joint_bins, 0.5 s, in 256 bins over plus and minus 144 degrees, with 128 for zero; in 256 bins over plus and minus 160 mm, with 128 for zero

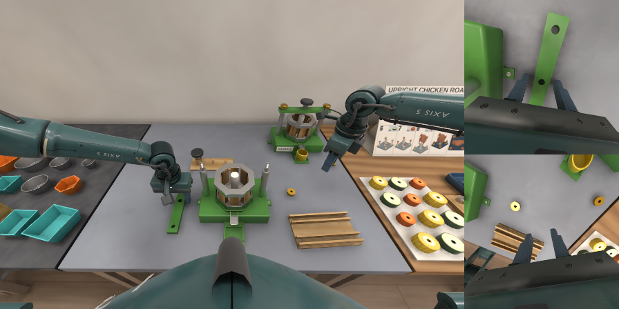R joints 107 56 -115 97 -82 78 -6, 475 -307 149, 0 0 -100, 70 -72 0, 36. L joints 98 38 -127 105 -92 57 66, 425 181 24, 0 -1 -100, 1 100 -1, 50. Torso joints 444. Base. Head 0 43. Camera 112 0 528, 73 0 -68, 0 -100 0

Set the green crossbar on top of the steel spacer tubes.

128 128 128 128 128 128 128 83 126 128 129 127 127 128 128 24 128 128 128 128 128 128
